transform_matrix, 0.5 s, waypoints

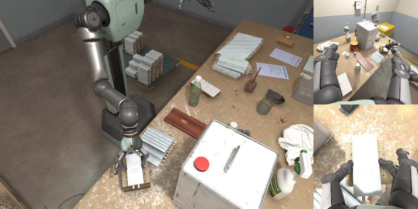R 627 -584 101, 40 -43 -81, -71 -71 2, 59, tips 0 -39 145, 23 79 145, 0 38 146, -23 79 145. L 508 63 525, 62 -69 -36, -72 -69 8, 126, tips 0 76 145, 23 -74 147, 0 -74 147, -23 -103 129. Camera 910 -822 938, -37 53 -76, 81 58 1
right matrix: 0.584 -0.707 0.398 0.627 -0.566 -0.706 -0.426 -0.584 0.582 0.023 -0.813 0.101; gripper: 0.059; thumb: 0.000 -0.039 0.145; index: 0.023 0.079 0.145; middle: 0.000 0.038 0.146; ring: -0.023 0.079 0.145
left matrix: 0.302 -0.720 0.625 0.508 -0.212 -0.690 -0.692 0.063 0.929 0.076 -0.361 0.525; gripper: 0.126; thumb: 0.000 0.076 0.145; index: 0.023 -0.074 0.147; middle: 0.000 -0.074 0.147; ring: -0.023 -0.103 0.129

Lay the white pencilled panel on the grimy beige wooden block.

right matrix: 0.584 -0.707 0.398 0.628 -0.566 -0.706 -0.425 -0.583 0.582 0.023 -0.813 0.089; gripper: 0.044; thumb: 0.000 -0.002 0.132; index: 0.023 0.080 0.144; middle: 0.000 -0.013 0.124; ring: -0.023 0.080 0.144
left matrix: 0.301 -0.720 0.625 0.508 -0.212 -0.690 -0.692 0.063 0.930 0.075 -0.360 0.525
